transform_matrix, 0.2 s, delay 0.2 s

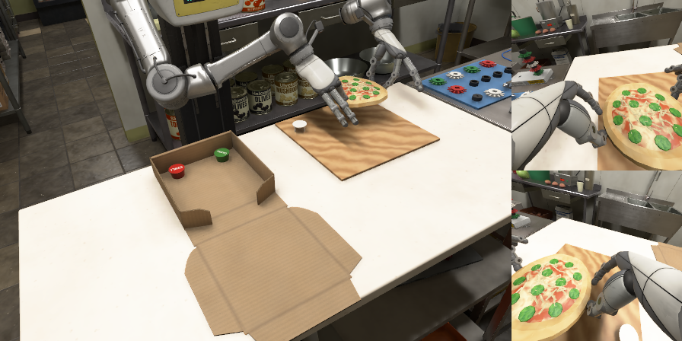R 572 160 83, -7 40 -91, 99 -5 -10, 76, tips 15 28 134, 25 75 135, 5 166 111, -19 156 105. L 546 341 84, 3 -40 -91, -94 -32 10, 76, tips 15 -28 134, 25 -74 135, 5 -165 110, -19 -156 105. Base. Camera 1325 -444 579, -73 34 -60, 47 88 -8
right matrix: 0.087 0.994 -0.068 0.572 0.916 -0.053 0.398 0.160 0.392 -0.097 -0.915 0.083; gripper: 0.076; thumb: 0.015 0.028 0.134; index: 0.025 0.075 0.135; middle: 0.005 0.166 0.111; ring: -0.019 0.156 0.105
left matrix: 0.331 -0.943 0.034 0.546 -0.858 -0.316 -0.405 0.341 0.393 0.104 -0.914 0.084; gripper: 0.076; thumb: 0.015 -0.028 0.134; index: 0.025 -0.074 0.135; middle: 0.005 -0.165 0.110; ring: -0.019 -0.156 0.105
base: 0.000 0.000 0.000

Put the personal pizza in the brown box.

right matrix: 0.089 0.994 -0.067 0.574 0.914 -0.055 0.401 0.142 0.395 -0.097 -0.913 0.096; gripper: 0.077; thumb: 0.015 0.027 0.134; index: 0.024 0.074 0.135; middle: 0.005 0.165 0.111
left matrix: 0.334 -0.942 0.036 0.549 -0.855 -0.319 -0.408 0.317 0.396 0.105 -0.912 0.096; thumb: 0.015 -0.027 0.134
